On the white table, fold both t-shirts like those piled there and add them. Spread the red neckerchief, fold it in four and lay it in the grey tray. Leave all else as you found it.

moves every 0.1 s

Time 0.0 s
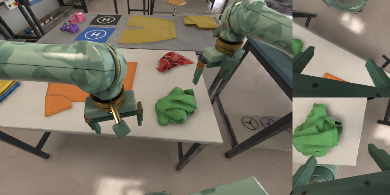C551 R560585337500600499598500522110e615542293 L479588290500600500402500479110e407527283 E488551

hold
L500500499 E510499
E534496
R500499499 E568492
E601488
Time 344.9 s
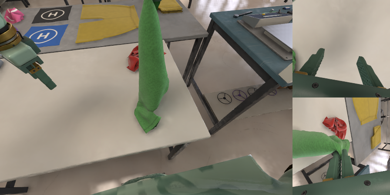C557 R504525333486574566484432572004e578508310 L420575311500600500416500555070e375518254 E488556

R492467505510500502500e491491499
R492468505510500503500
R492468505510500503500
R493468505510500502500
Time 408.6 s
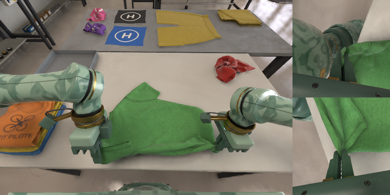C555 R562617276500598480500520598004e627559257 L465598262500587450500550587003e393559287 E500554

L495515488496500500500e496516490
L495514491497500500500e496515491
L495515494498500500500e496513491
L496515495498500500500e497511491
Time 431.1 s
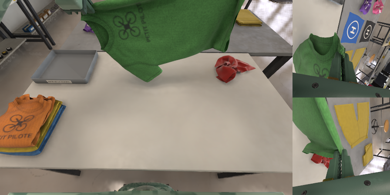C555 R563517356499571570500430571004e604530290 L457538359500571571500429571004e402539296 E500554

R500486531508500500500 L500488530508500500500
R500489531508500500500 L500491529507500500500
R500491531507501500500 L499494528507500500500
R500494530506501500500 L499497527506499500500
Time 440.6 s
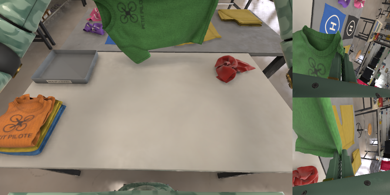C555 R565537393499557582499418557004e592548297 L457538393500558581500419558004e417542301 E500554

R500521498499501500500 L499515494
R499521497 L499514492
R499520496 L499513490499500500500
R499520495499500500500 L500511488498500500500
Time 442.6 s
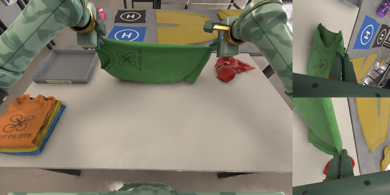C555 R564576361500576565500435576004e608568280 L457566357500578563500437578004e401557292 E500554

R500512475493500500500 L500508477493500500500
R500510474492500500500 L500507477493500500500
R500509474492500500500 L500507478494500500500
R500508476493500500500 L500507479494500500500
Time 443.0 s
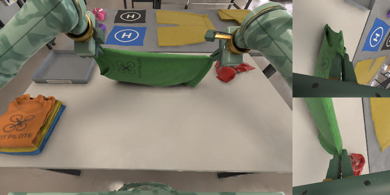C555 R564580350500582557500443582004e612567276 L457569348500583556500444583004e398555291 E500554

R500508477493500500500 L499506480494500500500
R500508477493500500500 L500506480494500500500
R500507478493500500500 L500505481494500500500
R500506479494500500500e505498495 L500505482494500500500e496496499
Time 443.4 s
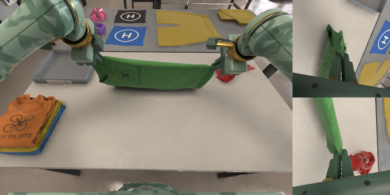C555 R564583341499587549500451587004e615565273 L457572340500587549500451587004e395552290 E500554

R501505481494500500500 L500504482495500500500e496497498
R500505483495500500500 L500504484496500500500
R500503489 L500502490497500500500
R500501495498500500500
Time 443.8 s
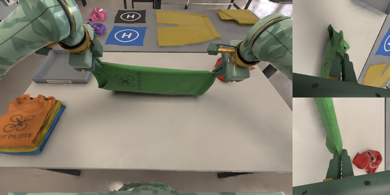C555 R564585335499590545500455590004e617564271 L457573334500589545500455589004e394551289 E500554

hold
hold
hold
hold
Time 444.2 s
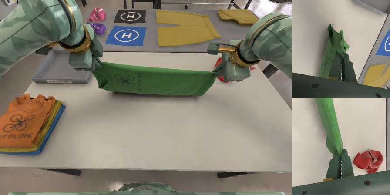C555 R564585335499590544500456590004e617564271 L457573334500590544500456590004e394551289 E500554

hold
hold
hold
hold
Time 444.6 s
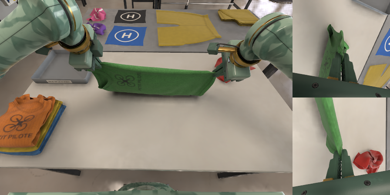C555 R564585335499590544500456590004e617564271 L457573334500590544500456590004e394551289 E500554

hold
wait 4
R501504496499500499500 L499504494498500500500
R501508491498500499500 L499510489497500500500
R500510489498500500500 L500513486496500500500
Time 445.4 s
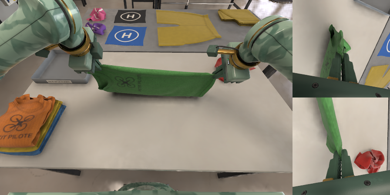C555 R564587334500591542500458591004e618564270 L457575332500590543500457590004e393552288 E500554

R500511489497500500500 L500514485496499501500
R501512488497500500500 L500515485496500501500
R501513487496500500500 L499516484496500500500
R500513487496500500500 L499517483496500500500
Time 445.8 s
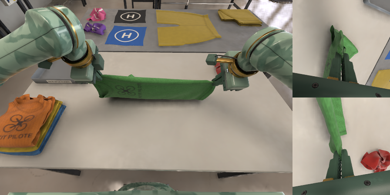C555 R564592329500592539500461592004e619565268 L457582326500592538500462592004e391554286 E500554

R500513487496500500500 L500517483495500500500
R500514487496500499500 L500518482495500500500
R501515486496500499500 L500518482495500500500e497511494
R500515485496500500500 L499519481495500500500e498512494
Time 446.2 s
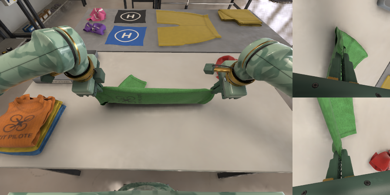C555 R564598323500594533500467594004e621566265 L457590319500595532500468595004e390557284 E500554

R500515485496500500500 L500519481495500500500e498511494
R500516486496500500500 L500519481496500500500
R501516486496500500500 L500519481497500500500
R501516485497500500500 L500520481497500500500
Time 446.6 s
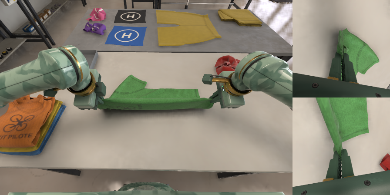C555 R564605317500596528500472596004e622568261 L457598311500596527500473596004e389562281 E500554

R500515485498500500500 L500520481
R500515487498500500500 L499520481498500500500
R500516487498500500500 L499519481498500500500
R500516487498500500500 L500519482498500500500
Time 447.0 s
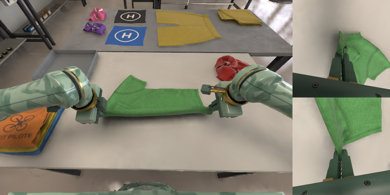C555 R564611312500597525500475597004e623570257 L457606303500597524500476597004e387567277 E500554

R500515487498500500500e501508490 L500519483498500501500
R501515488 L500519484498500501500
R500515488498500499500 L500519485498500500500
R500514488 L500518485e499515487
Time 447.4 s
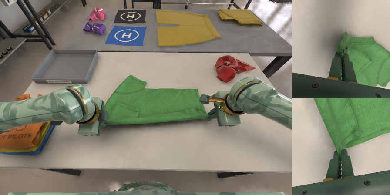C555 R565618307500597523500477597004e623572253 L457614297500598522500478598004e387572274 E500554

R500513489 L499517486499500500500
R501512490 L499516487
R500512490499500500500 L500516488499500500500
R500512491 L500515489
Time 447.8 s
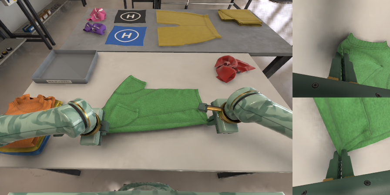C555 R564623302501598522499478598004e624574250 L457621291500598521500479598004e386577269 E500554

R500510492 L500513490499500500500
R501506495 L500508493
hold
R500500499
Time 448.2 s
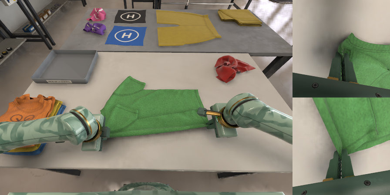C555 R565626300501598521499479598004e624574248 L457625289500598520500480598004e386579266 E500554

hold
R500500499499500500510
hold
hold
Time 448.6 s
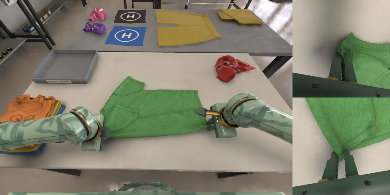C555 R565626300501598520499480598014e624574249 L457625289500598520500480598004e386579266 E500554

R500500500
R500500500500500500504
hold
R500499500500501500504
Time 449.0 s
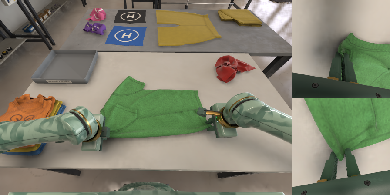C555 R565626300501598520499480598018e624574249 L457625289500598520500480598004e386579266 E500554

hold
hold
hold
R501493499500499501500
R502487498499499501504
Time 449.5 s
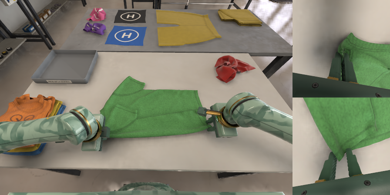C555 R565625300500598520500480598022e625573249 L457625289500598520500480598004e386579266 E500554

R503484499
R502484500498500500500
R501486503496500500500
R499488507496500500504
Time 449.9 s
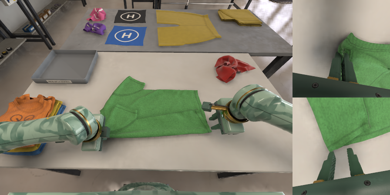C555 R566620300500598518500482598026e626570251 L457625289500598520500480598004e386579266 E500554

R497490513495500500500
R495490518495500500500
R493493521495500500500
R493496521496499500500
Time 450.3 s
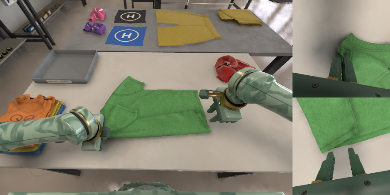C555 R564615307500599510500490599030e622570259 L457625289500598520500480598004e386579266 E500554

R494499518496500500500
R494501516496500500503
R493504515497500500500
R493506514497500500500
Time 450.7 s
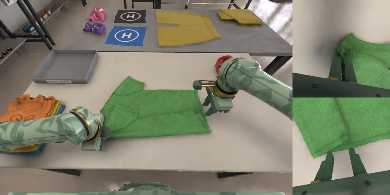C555 R561616315500600504499496600033e616572267 L457625289500598520500480598004e386579266 E500554

R493507513497500500500
R493507511498500500500
R496504506499500500500
R499501502
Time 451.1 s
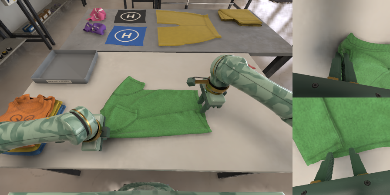C555 R559619319500600500499500600033e612574271 L457625289500598520500480598004e386579266 E500554

hold
hold
R498503499
R497507499
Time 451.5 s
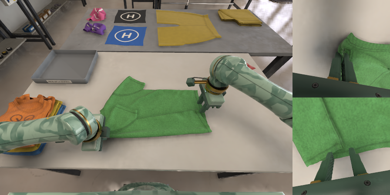C555 R558619319500600501499499600033e612574271 L457625289500598520500480598004e386579266 E500554

R496509499e494509498
R496510499
R498511499
R499512499
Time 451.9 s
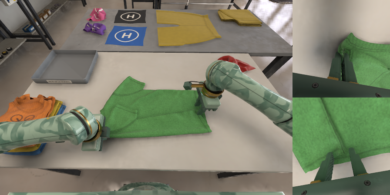C555 R557624319500600500499500600033e610578270 L457625289500598520500480598004e386579266 E500554

R500511500500501500500
R500509500
R500505499
hold
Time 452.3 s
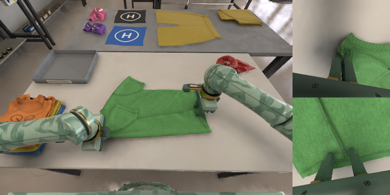C555 R557628319500600500500500600033e609580269 L457625289500598520500480598004e386579266 E500554

hold
hold
R500499500500500500494
hold
hold
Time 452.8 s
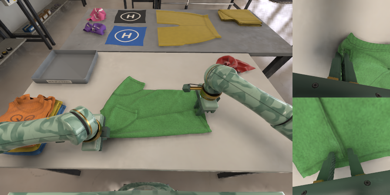C555 R557628319500600500500500600027e609580269 L457625289500598520500480598004e386579266 E500554

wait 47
R500500499500500500494
hold
hold
hold
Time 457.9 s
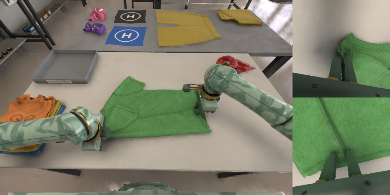C555 R557628319500600500500500600021e609580269 L457625289500598520500480598004e386579266 E500554

R500500500500500500494
hold
hold
hold
R500499500500500500495
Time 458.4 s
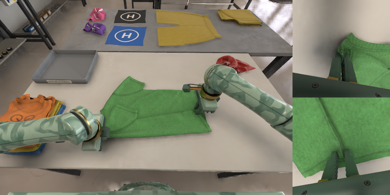C555 R557628319500600500500500600010e609580269 L457625289500598520500480598004e386579266 E500554

hold
hold
hold
R500500499500500500497
hold
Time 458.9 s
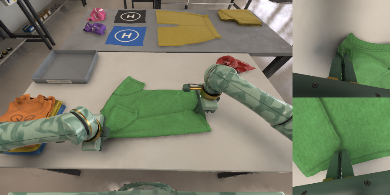C555 R557628319500600500500500600004e609580269 L457625289500598520500480598004e386579266 E500554

hold
hold
R500500500500500500495
hold
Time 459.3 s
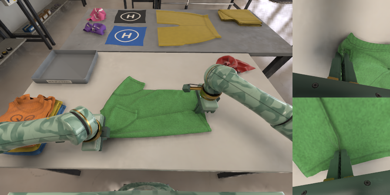C555 R557628319500600500500500600002e609580269 L457625289500598520500480598004e386579266 E500554

hold
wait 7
R501493498
R502487496
R503485494
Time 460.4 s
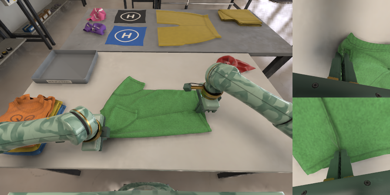C555 R557625318500600500500500600002e610578269 L457625289500598520500480598004e386579266 E500554

R503485493
R503485491
R503484490
R504485489499500499500
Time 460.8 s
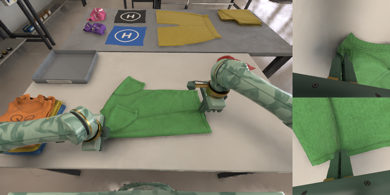C555 R559619315500600500500500600002e614574269 L457625289500598520500480598004e386579266 E500554

R504486488
R504486486498499500500
R503486483497500500500
R504487481496500500500
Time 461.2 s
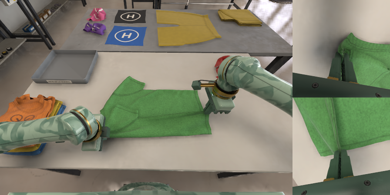C555 R560614310500600499499501600002e617569268 L457625289500598520500480598004e386579266 E500554

R504488480496500500500
R504491479496500500500
R504495478496500500500e507495492
R503498477495500500500
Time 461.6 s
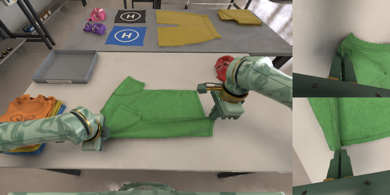C555 R562609301500600493500507600002e621565265 L457625289500598520500480598004e386579266 E500554

R503500477494500500500
R503500477494500500500
R502500477495500500500
R501500478495500500500
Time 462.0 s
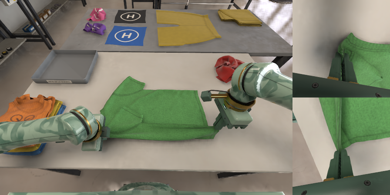C555 R563609291500599486500514599002e624563262 L457625289500598520500480598004e386579266 E500554

R501501479495500500500
R501503481495500500500
R501506482496500500500
R500508483496500500500
